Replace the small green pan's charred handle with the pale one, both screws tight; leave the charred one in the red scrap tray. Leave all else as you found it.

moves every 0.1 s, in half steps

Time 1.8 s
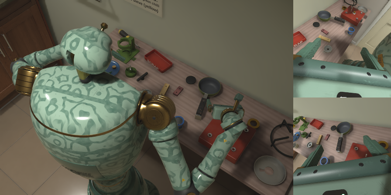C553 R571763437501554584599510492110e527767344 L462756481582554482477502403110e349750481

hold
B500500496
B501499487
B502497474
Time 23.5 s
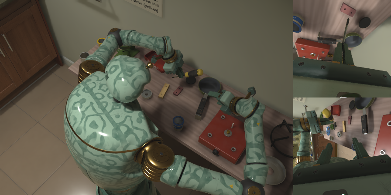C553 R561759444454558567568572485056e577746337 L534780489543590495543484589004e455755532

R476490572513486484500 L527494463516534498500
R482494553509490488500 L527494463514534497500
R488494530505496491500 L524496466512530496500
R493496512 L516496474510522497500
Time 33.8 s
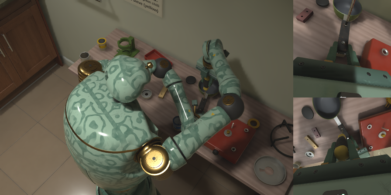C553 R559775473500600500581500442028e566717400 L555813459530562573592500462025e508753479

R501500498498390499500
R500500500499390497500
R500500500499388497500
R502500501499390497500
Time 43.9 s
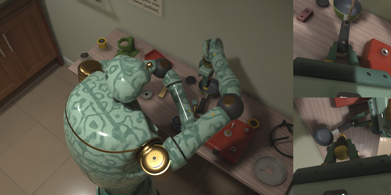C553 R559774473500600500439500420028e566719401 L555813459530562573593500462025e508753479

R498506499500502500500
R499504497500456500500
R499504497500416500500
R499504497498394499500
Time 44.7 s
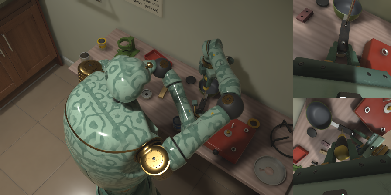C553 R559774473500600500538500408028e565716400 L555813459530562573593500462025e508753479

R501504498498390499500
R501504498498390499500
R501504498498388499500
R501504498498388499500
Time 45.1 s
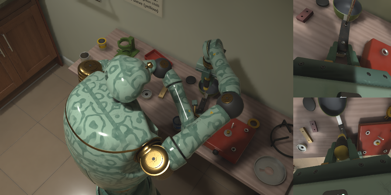C553 R560774473500600500592500462028e565715400 L555813459530562573593500462025e508753479

R501504498498388499500
R501504498498390499500
R501504498498390499500
R500504500498388499500
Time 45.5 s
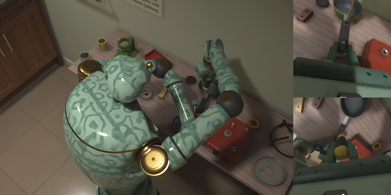C553 R560774473499600500592500538028e564713400 L555813459530562573593500462025e508753479

R500504500499388497500
R500504500499388497500
R500504500498390499500
R500504500498390499500
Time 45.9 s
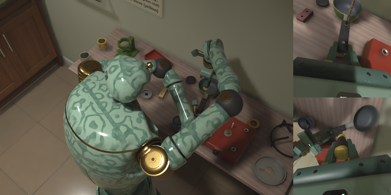C553 R560774473500600500538500593028e564712400 L555813459530562573593500462025e508753479

R500504500499388497500
R500504500499388497500
R500504500498388499500
R500504500498390499500
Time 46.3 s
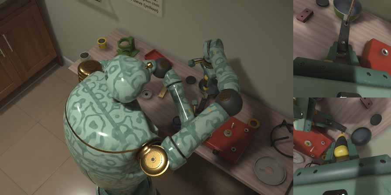C553 R560774473500600500460500592028e563712401 L555813459530562573593500462025e508753479

R498504499499396497500
R498504499499432497500
R500504500
hold
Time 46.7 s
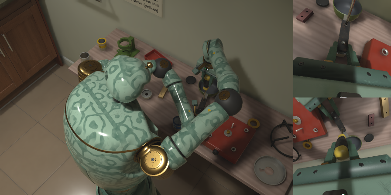C553 R560774473500600500422500563028e563711401 L555813459530562573593500462025e508753479

hold
R500496500
R500490500500506500500
R501490498500544500500
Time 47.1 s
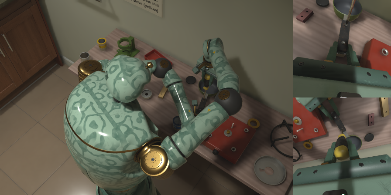C553 R560773473500600500425500567028e563711401 L555813459530562573593500462025e508753479

R499494497500586500500
R499498497500610500500
R500498500502614501500
R500498500502614501500
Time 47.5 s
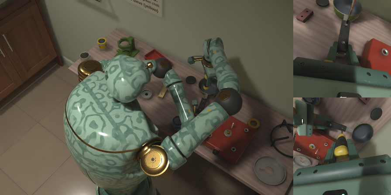C553 R560773473500600500493500600028e563711401 L555813459530561573593500462025e508753479

R499498497502614501500e506510500
R499500497500616500500
R498500499500614500500
R498498499502614501500
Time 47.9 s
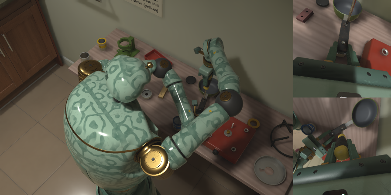C553 R560773473500600499570500572028e564712401 L555813459530562573593500462025e508753479

R498498499502614501500
R498498499502614501500
R498500499500616500500
R498500499500614500500
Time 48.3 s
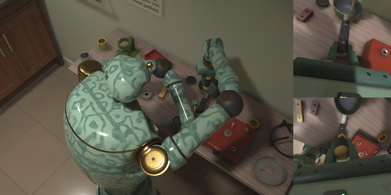C553 R560773473500600500600500496028e564713400 L555813459530562573593500462025e508753479

R498498499502616501500
R498498499502614501500
R498498499500614500500
R497500501500614500500
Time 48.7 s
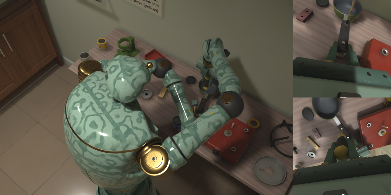C553 R559773473500600500565500424028e565714400 L555813459530562573593500462025e508753479

R497500501502614501500
R498498499502616501500
R500498500499616502500
R499498502499616502500
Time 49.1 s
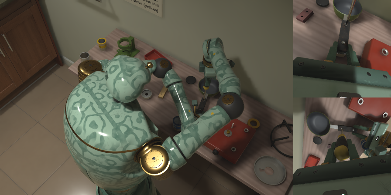C553 R559773473499600500487500401028e565716400 L555813459530561573593500462025e508753479

R499500502500610500500
R500502500500584500500
R498506499500554500500
R500508500500528500500
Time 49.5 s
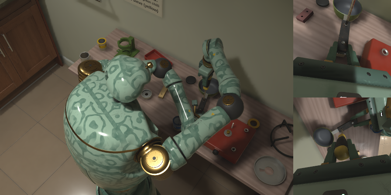C553 R559774473500600500438500422028e565718401 L555813459530562573593500462025e508753479

R500508500500502500500
R499504497500458500500
R499504497500416500500
R499504497498394499500
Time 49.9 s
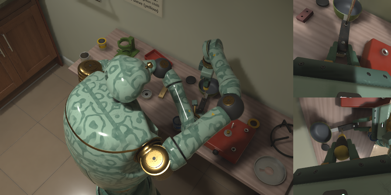C553 R559774473500600501470500404028e566717400 L555813459530561573593500462025e508753479

R498504499498390499500
R498504499498388499500
R499504497498390499500
R499504497498390499500
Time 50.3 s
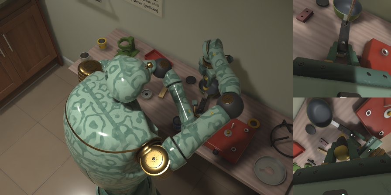C553 R559774473500600500547500412028e565715400 L555813459530561573593500462025e508753479

R499504497498388499500
R501504498498388499500
R501504498498388499500
R501504498498388499500
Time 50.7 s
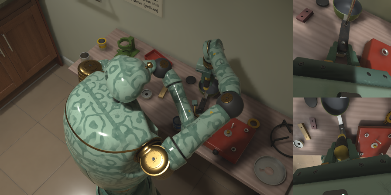C553 R560774473500600500596500471028e565714400 L555813459530561573593500462025e508753479

R501504498498388499500
R501504498498390499500
R500504500498390499500
R500504500498388499500
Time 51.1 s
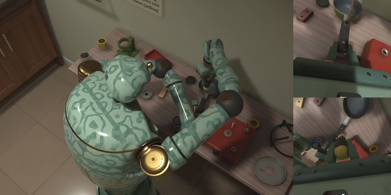C553 R560774473500600500588500548028e564713400 L555813459530561573593500462025e508753479

R500504500498388499500
R498504499499390497500
R498504499499390497500
R500504500498390499500
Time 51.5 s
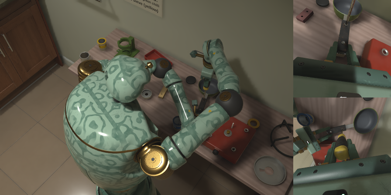C553 R560774473500600501528500596028e564712400 L555813459530561573593500462025e508753479

R500504500498388499500
R500504500498388499500
R500504500499390497500
R500504500499390497500
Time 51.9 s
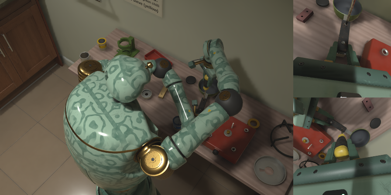C553 R560774473500600501452499588028e563711400 L555813459530561573593500462025e508753479

R498504499499396497500
R500504500498432499500
R500504500498472499500
hold
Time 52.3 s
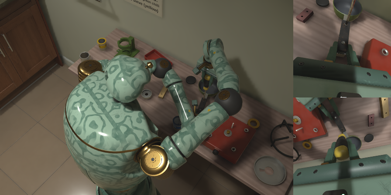C553 R560774473500600500422500563028e563711401 L555813459530561573593500462025e508753479

hold
R498496499
R500490500500506500500
R500490500500540500500
R499494497500580500500
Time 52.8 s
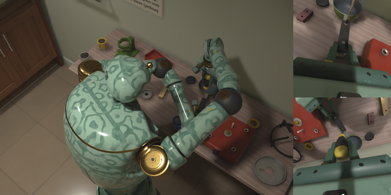C553 R560773473500600500430500571028e563710401 L555813459530561573593500462025e508753479

R499498497500600500500
R501498498500602500500
R500498500502604501500
R498498499502604501500
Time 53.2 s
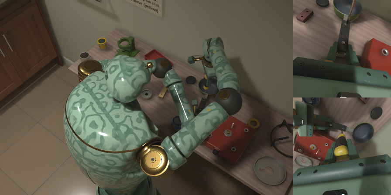C553 R560773473500600500495500600028e563710401 L555813459530561573593500462025e508753479

R499500497500604500500e505510498
R499500497500602500500
R498500499502602501500
R498498499502604501500
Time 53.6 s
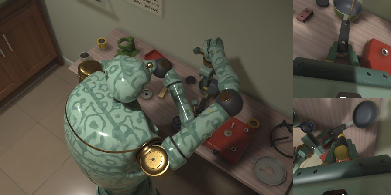C553 R560773473500600500565500576028e564712400 L555813459530561573593500462025e508753479

R498498499500604500500
R498498499500604500500
R498498499502604501500
R498498499502604501500
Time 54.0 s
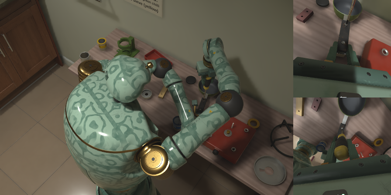C553 R560773473500600500599500511028e564713400 L555813459530561573593500462025e508753479

R498500499500604500500
R497500501500600500500
R497502501500578500500
R498506499500552500500
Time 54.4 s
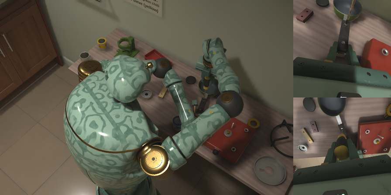C553 R559773473500600500584500446028e564714400 L555813459530561573593500462025e508753479

R498508499500526500500
R501508498500504500500
R501504498500468500500
R501504498498442499500
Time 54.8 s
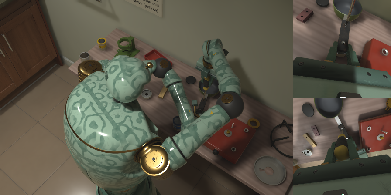C553 R559774473500600501583500444028e565715400 L555813459530561573593500462025e508753479

R500504500498452499500
hold
hold
R499504497
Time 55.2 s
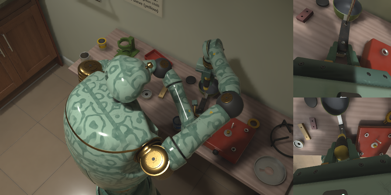C553 R559774473500600500592500461028e565714400 L555813459530561573593500462025e508753479

hold
hold
R501504498497454501500
R501504498498408499500
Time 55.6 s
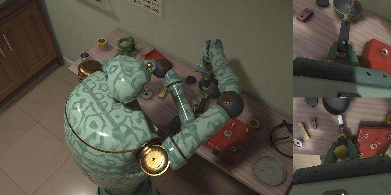C553 R559774473500600501596500472028e565714400 L555813459530561573593500462025e508753479

R501504498498386499500
R500504500498386499500
R500504500498386499500
R500504500498384499500
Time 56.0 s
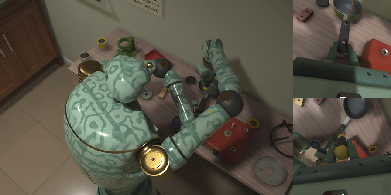C553 R560774473500600500587500550028e564713400 L555813459530561573593500462025e508753479

R500504500498384499500
R500504500498386499500
R500504500498386499500
R500504500498384499500
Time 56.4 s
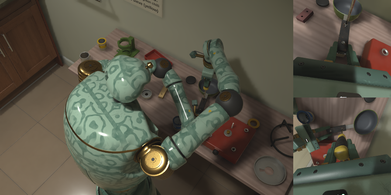C553 R560774473500600500523500597028e564712400 L555813459530561573593500462025e508753479

R500504500498384499500
R500504500499386497500
R498504499499386497500
R498504499498392499500
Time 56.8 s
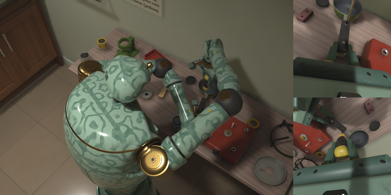C553 R560774473500600501444500583028e563711400 L555813459530561573593500462025e508753479

R500504500498430499500
R500504500498470499500
hold
hold
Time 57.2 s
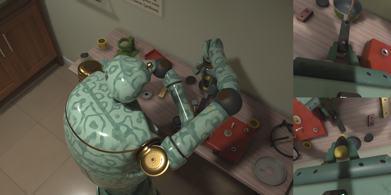C553 R560774473500600500422500562028e563711401 L555813459530561573593500462025e508753479

R500496500
R500490500500508500500
R501490498500546500500
R501494498500588500500
